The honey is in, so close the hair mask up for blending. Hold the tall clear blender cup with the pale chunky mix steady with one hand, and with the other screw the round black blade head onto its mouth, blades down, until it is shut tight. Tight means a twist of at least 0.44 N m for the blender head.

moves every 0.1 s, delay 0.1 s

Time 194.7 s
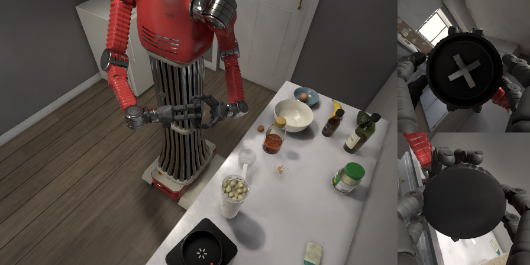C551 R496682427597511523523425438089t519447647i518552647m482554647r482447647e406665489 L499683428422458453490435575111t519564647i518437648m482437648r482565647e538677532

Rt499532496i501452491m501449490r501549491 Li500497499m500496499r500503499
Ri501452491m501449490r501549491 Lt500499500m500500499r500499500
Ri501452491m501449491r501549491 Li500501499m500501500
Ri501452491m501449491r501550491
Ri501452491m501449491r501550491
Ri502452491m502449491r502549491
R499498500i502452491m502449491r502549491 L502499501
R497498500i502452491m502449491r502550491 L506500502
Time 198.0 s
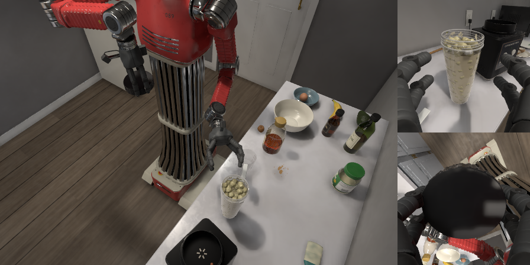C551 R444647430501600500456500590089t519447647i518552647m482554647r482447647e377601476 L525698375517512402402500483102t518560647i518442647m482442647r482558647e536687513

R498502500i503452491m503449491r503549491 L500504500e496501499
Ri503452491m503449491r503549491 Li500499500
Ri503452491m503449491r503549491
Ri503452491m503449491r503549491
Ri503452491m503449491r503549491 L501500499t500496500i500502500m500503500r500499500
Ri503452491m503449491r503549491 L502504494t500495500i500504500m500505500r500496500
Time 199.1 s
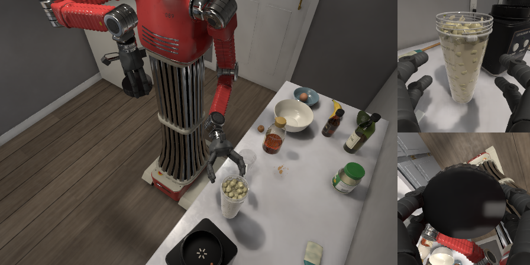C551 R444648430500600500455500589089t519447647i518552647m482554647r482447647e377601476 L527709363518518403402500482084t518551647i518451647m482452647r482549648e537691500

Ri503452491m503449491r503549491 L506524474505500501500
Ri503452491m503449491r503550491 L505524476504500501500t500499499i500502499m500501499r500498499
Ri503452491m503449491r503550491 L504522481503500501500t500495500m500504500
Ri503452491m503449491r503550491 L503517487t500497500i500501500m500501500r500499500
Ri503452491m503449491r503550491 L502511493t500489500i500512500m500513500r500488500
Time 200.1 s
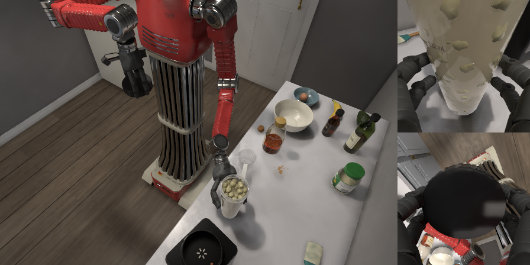C551 R444648430500600500455500589089t519447647i518552647m482554647r482447647e377601476 L530723350518524405402500482082t518550647i518452646m482452647r482549647e535693486

Ri503452491m503449491r503550491 Lt500493500i500509500m500509500r500491500
Ri503452491m503449491r503550491 Lt500490500i500511500m500511500r500489500
Ri503452491m503449491r503550491 Lt500490500i500506500m500511500r500489500
Ri503452491m503449491r503550491 Lt500503500i500502500m500502500r500498500
Ri503452491m503449491r503550491 Lt500488498i500523496m500522496r500478496
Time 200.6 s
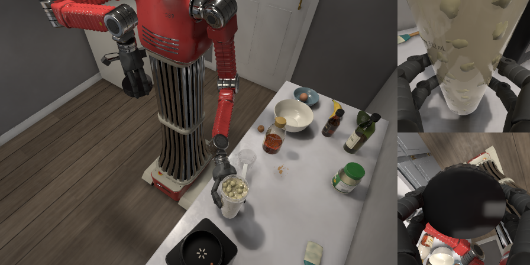C551 R444648430500600500455500589089t519447647i518552647m482554647r482447647e377601476 L530723350518524405402500482071t518544647i518457647m482459647r482541647e535693486

Ri503452491m503449491r503550491 Lt500474495i500541489m500540488r500460489
Ri503452491m503449491r503550491 Lt500465491i500550482m500549481r500450481
Ri503452491m503449491r503550491 Lt500465491i500550482m500549481r500450481
Rt499532496i503452491m503449490r503550491
Ri503452491m503449490r503550491 Lr500450481
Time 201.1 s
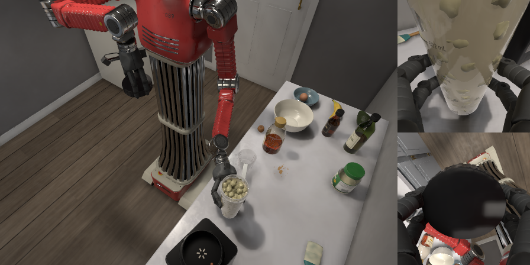C551 R444648430500600500455500589089t519447647i518552647m482554647r482447647e377601476 L530724350518524405402500482067t518542646i518459646m482462646r482540646e535693486

Ri503452491m503449491r503550491
Ri503452491m503449491r503550491
Ri503452491m503449491r503550491
Ri503452491m503449491r503550491
Ri503452491m503449491r503550491
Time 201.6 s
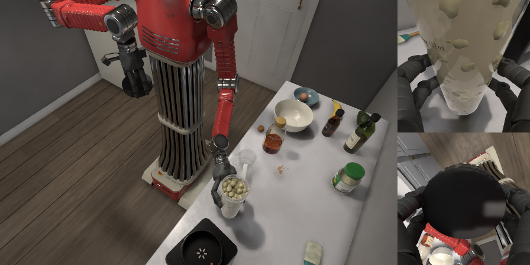C551 R444648430500600500455500589089t519447647i518552647m482554647r482447647e377601476 L530724350518524405402500482067t518542646i518459646m482461646r482540646e535693486

Ri503452491m503449491r503550491
Ri503452491m503449491r503550491
Ri503452491m503449491r503550491
Ri503452491m503449491r503550491
Ri503452491m503449491r503550491
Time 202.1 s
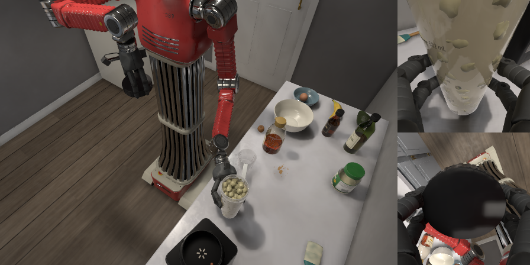C551 R444648430500600500455500589089t519447647i518552647m482554647r482447647e377601476 L530724350518524405402500482067t518542646i518459646m482461646r482540646e535693486

Ri503452491m503449491r503550491
Ri503452491m503449491r503550491 L500496501
Ri503452491m503449491r503550491 L500493501
Ri503452491m503449491r503550491 L499486501
Ri503452491m503449491r503550491 L498478502
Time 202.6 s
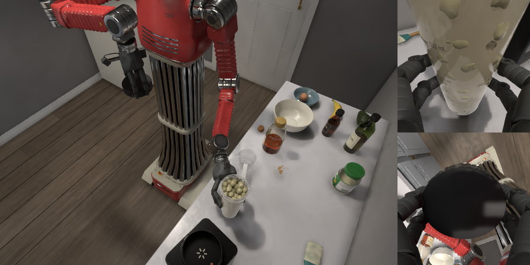C551 R444648429500600500455500589089t519447647i518552647m482554647r482447647e377601476 L530722350518525405402500482067t518542646i518459646m482461646r482540646e537693486

Ri503452491m503449491r503550491 L495473505499503500500
Ri503452491m503449491r503550491 L492468508499507500500
Ri503452491m503449491r503550491 L486466512500511500500
Ri503452491m503449491r503550491 L480465516500514500500
Ri503452491m503449491r503550491 L474470520500516500500
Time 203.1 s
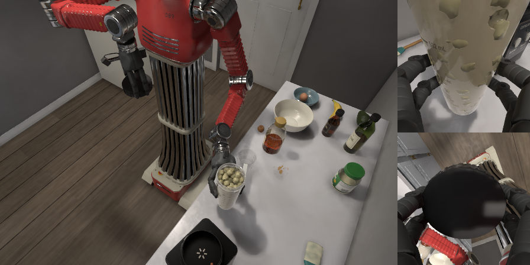C551 R444648430500600500455500589089t519447647i518552647m482554647r482447647e377601476 L523707355503525403400500497067t518542646i518459646m482461646r482540646e554687487

Ri503452491m503449491r503550491 L471473523499516500500e532484505
Ri503452491m503449491r503550491 L470479523499514500500
Ri503452491m503449491r503550491 L469482523499513500500
Ri503452491m503449491r503550491 L467484524499513500500
Ri503452491m503449491r503550491 L467487525500512500500e519487495
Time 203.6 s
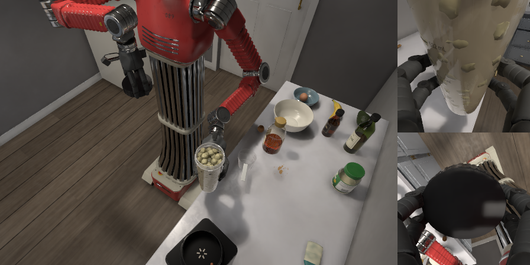C551 R444648430500600500455500589089t519447647i518552647m482554647r482447647e377601476 L505696368477524406403500524067t518542646i518459646m482461646r482540646e568679489

Ri503452491m503449491r503550491 L466490525500511500500e514490494
Ri503452491m503449491r503550491 L465492526500510501500e506496498
Ri503452491m503449491r503550491 L466493526500509501500e499501501
Ri504452491m503449491r503550491 L466494526499508500500
Ri504452491m503449491r504550491 L466496525499508500500
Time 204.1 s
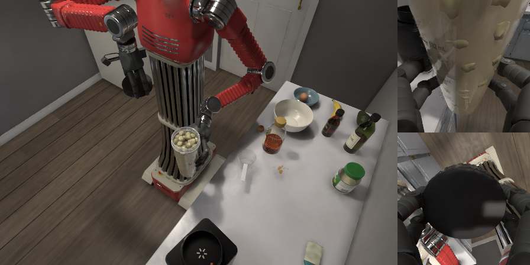C551 R444648430500600500455500589089t519447647i518552647m482554647r482447647e377601476 L483694383459524412409500542067t518542646i518459646m482461646r482540646e570678488

Ri504452491m504449491r504550491 L465497525500507500500
Ri504452491m504449491r504550491 L465499526500506500500
R500498501i504452491m504449491r504550491 L465500526500506500500e483510508
Ri504452491m504449491r504550491 L465500527500505501500e480510510
Ri504452491m504449491r504550491 L465500526500505501500e480510510
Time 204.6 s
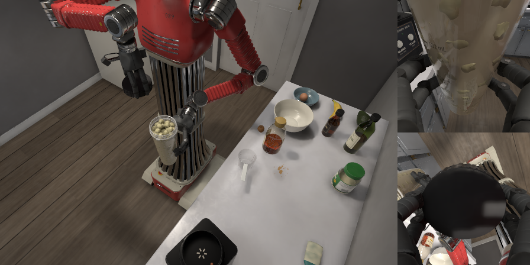C551 R444648430500600500455500589089t519447647i518552647m482554647r482447647e377601476 L464695397450524417414500551067t518542646i518459646m482461646r482540646e562683491

Ri504452491m504449491r504550491 L469501524500504500500e481509509
Ri504452491m504449491r504550491 L474501520500503500500e482508508
Ri504452491m504449491r504550491 L479500516e485505508
Ri504452491m504449491r504550491 L484500513500502500500e489503506
Ri504452491m504449491r504550491 L490499509e493502504
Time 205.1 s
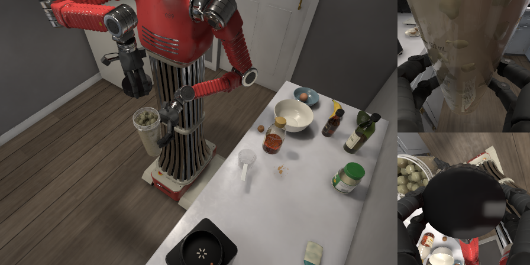C551 R443648430500600500455500589089t519447647i518552647m482554647r482447647e377601476 L452696406447525419416500554067t518542646i518459646m482461646r482540646e553686496

Ri504452491m504449491r504550491 L494499506e496502503
Ri504452491m504449491r504550491 Le498501501
Ri504452491m504449491r504550491
Ri504452491m504449491r504550491 L500497501
Ri504452491m504449491r504550491
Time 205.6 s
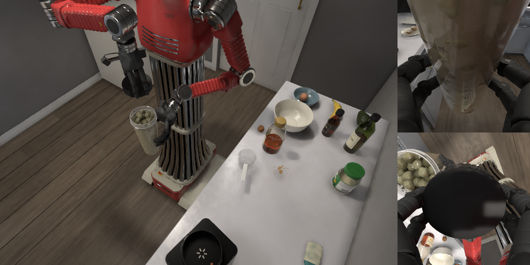C551 R444648430500600500455500589089t519447647i518552647m482554647r482447647e377601476 L450697407447525419416500555067t518542646i518459646m482461646r482540646e552687497

Ri504452491m504449491r504550491
Ri504452491m504449491r504550491
Ri504452491m504449491r504550491
Ri504452491m504449491r504550491
Ri504452491m504449491r504550491
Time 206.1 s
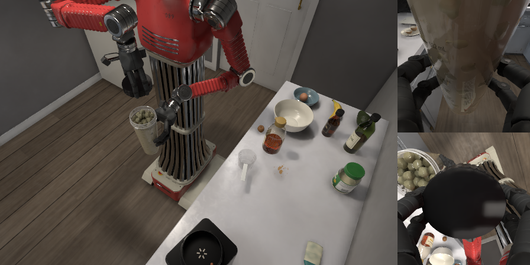C551 R444648430500600500455500589089t519447647i518552647m482554647r482447647e377601476 L450697407447525419416500555067t518542646i518459646m482461646r482540646e552687497

Ri504452491m504449491r504550491
Ri504452491m504449491r504550491
Ri504452491m504449491r504550491
Ri504452491m504449491r504550491
Ri504452491m504449491r504550491
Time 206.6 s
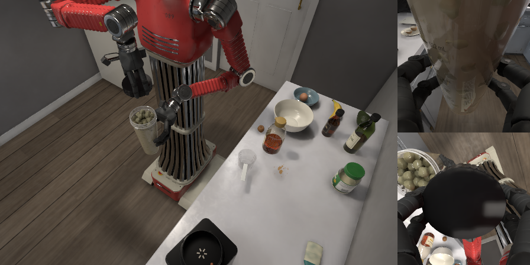C551 R444648430500600500455500589089t519447647i518552647m482554647r482447647e377601476 L450697407447525419416500555067t518542646i518459646m482461646r482540646e552687497

Ri504452491m504449491r504550491
Ri504452491m504449491r504550491
Ri504452491m504449491r504550491
Ri504452491m504449491r504550491
Ri504452491m504449491r504550491
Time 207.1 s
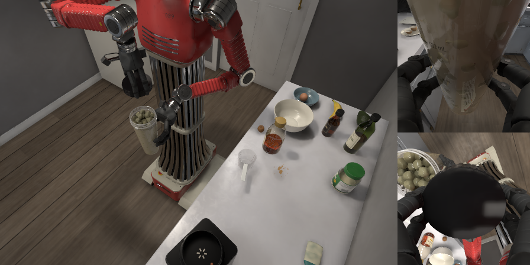C551 R444648430500600500455500589089t519447647i518552647m482554647r482447647e377601476 L450697407447525419416500555067t518542646i518459646m482461646r482540646e552687497

Ri504452491m504449491r504550491
Ri504452491m504449491r504550491
Ri504452491m504449491r504550491
Ri504452491m504449491r504550491
Ri504452491m504449491r504550491
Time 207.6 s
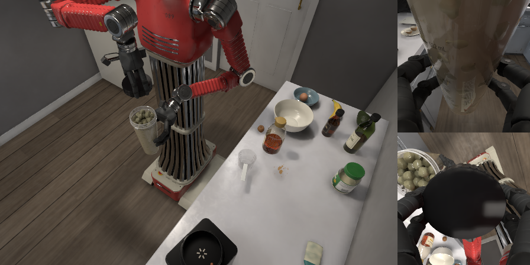C551 R444648430500600500455500589089t519447647i518552647m482554647r482447647e377601476 L450697407447525419416500555067t518542646i518459646m482461646r482540646e552687497

Ri504452491m504449491r504550491
Ri504452491m504449491r504550491
Ri504452491m504449491r504550491
Ri504452491m504449491r504550491
Ri504452491m504449491r504550491
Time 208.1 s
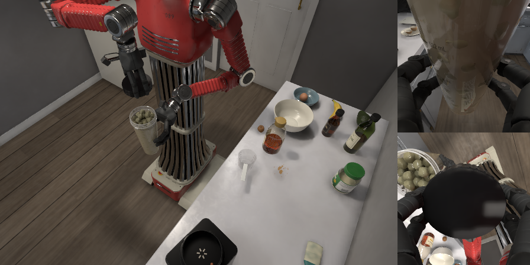C551 R444648430500600500455500589089t519447647i518552647m482554647r482447647e377601476 L450697407447525419416500555067t518542646i518459646m482461646r482540646e552687497

Ri504452491m504449491r504550491
Ri504452491m504449491r504550491
Ri504452491m504449491r504550491
Ri504452491m504449491r504550491
Ri504452491m504449491r504550491
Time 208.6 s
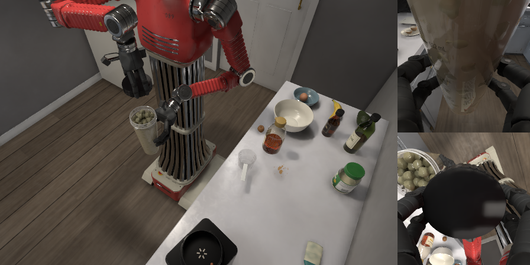C551 R444648430500600500455500589089t519447647i518552647m482554647r482447647e377601476 L450697407447525419416500555067t518542646i518459646m482461646r482540646e552687497

Ri504452491m504449491r504550491
Ri504452491m504449491r504550491
Ri504452491m504449491r504550491
Ri504452491m504449491r504550491
Ri504452491m504449491r504550491
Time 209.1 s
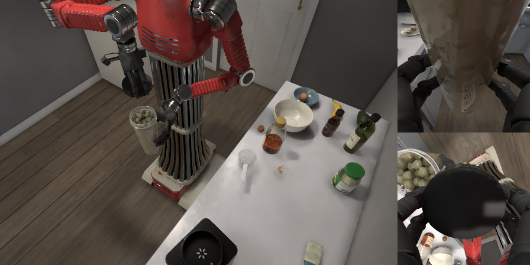C551 R444648430500600500455500589089t519447647i518552647m482554647r482447647e377601476 L450697407447525419416500555067t518542646i518459646m482461646r482540646e552687497

Ri504452491m504449491r504550491
Ri504452491m504449491r504550491
Ri504452491m504449491r504550491
Ri504452491m504449491r504550491
Ri504452491m504449491r504550491
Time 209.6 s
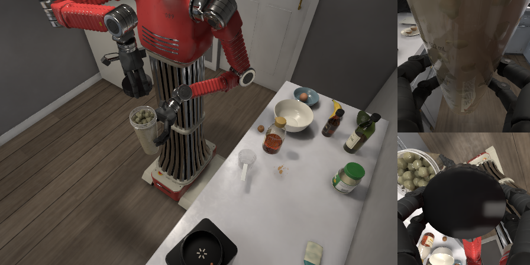C551 R444648430500600500455500589089t519447647i518552647m482554647r482447647e377601476 L450697407447525419416500555067t518542646i518459646m482461646r482540646e552687497

Ri504452491m504449491r504550491
Ri504452491m504449491r504550491
Ri504452491m504449491r504550491
Ri504452491m504449491r504550491
Ri504452491m504449491r504550491
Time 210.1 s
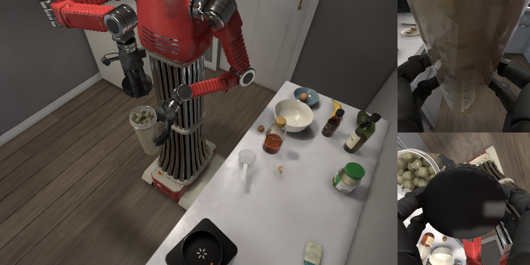C551 R444648430500600500455500589089t519447647i518552647m482554647r482447647e377601476 L450697407447525419416500555067t518542646i518459646m482461646r482540646e552687497

Ri504452491m504449491r504550491
Ri504452491m504449491r504550491
Ri504452491m504449491r504550491
Ri504452491m504449491r504550491
Ri504452491m504449491r504550491
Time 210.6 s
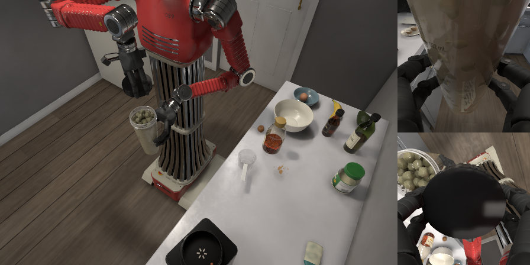C551 R444648430500600500455500589089t519447647i518552647m482554647r482447647e377601476 L450697407447525419416500555067t518542646i518459646m482461646r482540646e552687497

Ri504452491m504449491r504550491
Ri504452491m504449491r504550491
Ri504452491m504449491r504550491
Ri504452491m504449491r504550491
Ri504452491m504449491r504550491
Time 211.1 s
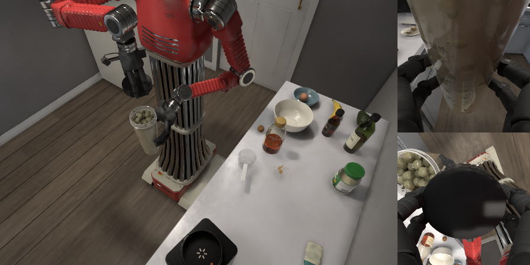C551 R444648430500600500455500589089t519447647i518552647m482554647r482447647e377601476 L450697407447525419416500555067t518542646i518459646m482461646r482540646e552687497

Ri504452491m504449491r504550491
Ri504452491m504449491r504550491
Ri504452491m504449491r504550491
Ri504452491m504449491r504550491
Ri504452491m504449491r504550491
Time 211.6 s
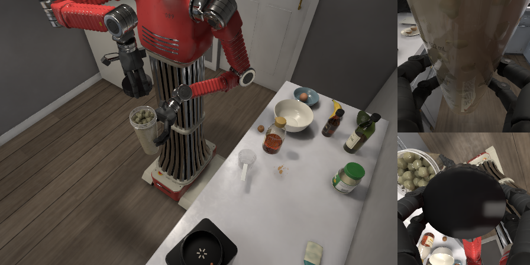C551 R444648430500600500455500589089t519447647i518552647m482554647r482447647e377601476 L450697407447525419416500555067t518542646i518459646m482461646r482540646e552687497

Ri504452491m504449491r504550491
Ri504452491m504449491r504550491
Ri504452491m504449491r504550491
Ri504452491m504449491r504550491
Ri504452491m504449491r504550491
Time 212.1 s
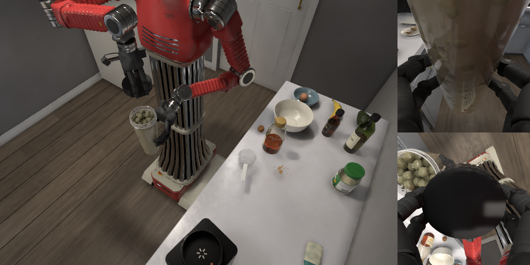C551 R444648430500600500455500589089t519447647i518552647m482554647r482447647e377601476 L450697407447525419416500555067t518542646i518459646m482461646r482540646e552687497

Ri504451491m504449491r504550491
Ri504451491m504449491r504550491
Ri504452491m504450491r504550491
Ri505452491m504450491r504550491
Ri505452491m504449491r505550491
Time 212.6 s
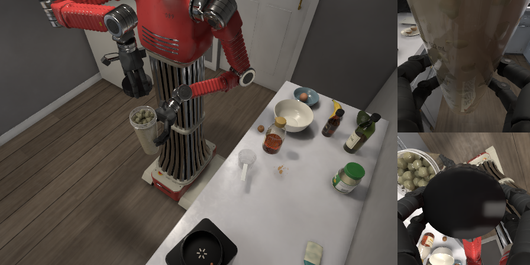C551 R444648430500600500455500589089t519447647i518552647m482554647r482447647e377601476 L450697407447525419416500555067t518542646i518459646m482461646r482540646e552687497

Ri505451491m505449491r505550491
Ri505451491m505449491r505550491
Ri505452491m505450491r505550491
Ri505452491m505450491r505550491
Ri505451491m505449491r505550491
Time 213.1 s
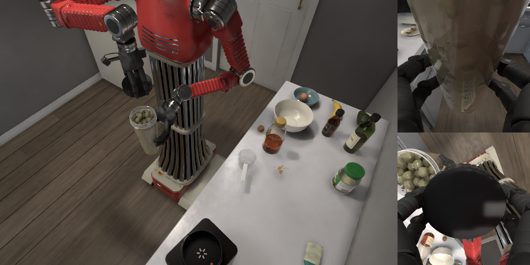C551 R444648430500600500455500589089t519447647i518552647m482554647r482447647e377601476 L450697407447525419416500555067t518542646i518459646m482461646r482540646e552687497

Ri505451491m505449491r505550491
Ri505451491m505450491r505550491
Ri505452491m505450491r505550491
Ri505452491m505450491r505550491
Ri505451491m505449491r505550491
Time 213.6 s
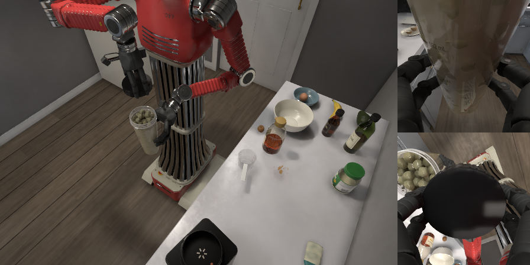C551 R444648430500600500455500589089t519447647i518552647m482554647r482447647e377601476 L450697407447525419416500555067t518542646i518459646m482461646r482540646e552687497

Ri505451491m505449491r505550491
Ri505451491m505450491r505550491
Ri505452491m505450491r505550491
Ri505451491m505450491r505550491
Ri505451491m505449491r505550491
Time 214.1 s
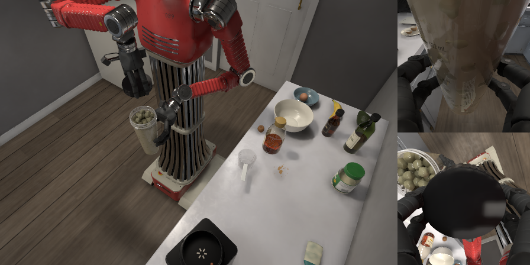C551 R444648430500600500455500589089t519447647i518552647m482554647r482447647e377601476 L450697407447525419416500555067t518542646i518459646m482461646r482540646e552687497

Ri505451491m505449491r505550491
Ri505451491m505450491r505550491
Ri505451491m505450491r505550491
Ri505451491m505450491r505550491
Ri505451491m505450491r505550491
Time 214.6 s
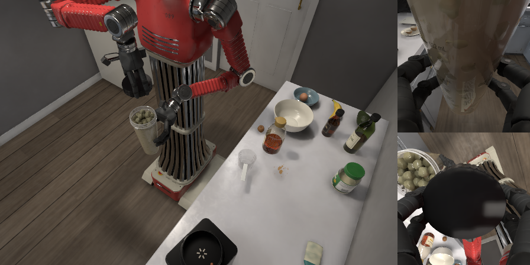C551 R444648430500600500455500589089t519447647i518552647m482554647r482447647e377601476 L450697407447525419416500555067t518542646i518459646m482461646r482540646e552687497

Ri505451491m505450491r505550491
Ri505451491m505450491r505550491
Ri505451491m505450491r505550491
Ri505451491m505450491r505550491
Ri505451491m505450491r505550491
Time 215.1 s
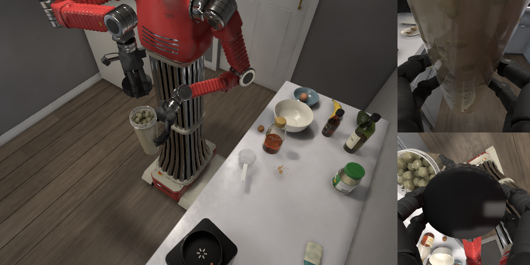C551 R444648430500600500455500589089t519447647i518552647m482554647r482447647e377601476 L450697407447525419416500555067t518542646i518459646m482461646r482540646e552687497

Ri505451491m505450491r505550491
Ri505451491m505450491r505550491
Ri505451491m505450491r505550491
Ri505451491m505450491r505550491
Ri505451491m505450491r505550491
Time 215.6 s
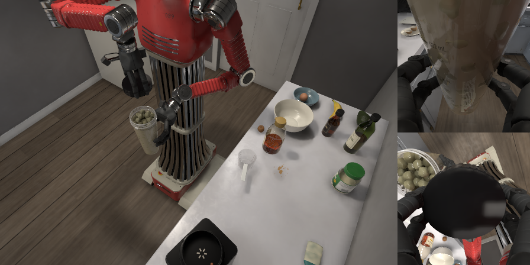C551 R444648430500600500455500589089t519447647i518552647m482554647r482447647e377601476 L450697407447525419416500555067t518542646i518459646m482461646r482540646e552687497

R501498500i505451491m505450491r505550491
R502498494i505451491m505450491r505550491
R504498486t498532496i505451490m505450490r505550490
R507499477i505451490m505450490r505550490
R508499469i505451491m505450491r505550491
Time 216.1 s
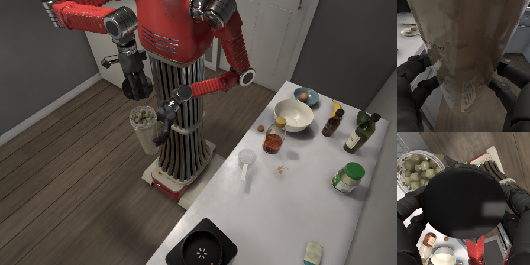C551 R445648421500600501455499589090t518447647i518552647m482554647r482447647e382601473 L450697407447525419416500555067t518542646i518459646m482461646r482540646e552687497

R509500466i505452491m505450491r505550491
R509503468i505452491m505450491r505550491
R507509474498500501500i505452491m505449491r505550491
R505514481i505452491m505449491r505550491
R503516491i505452491m505449491r505550491
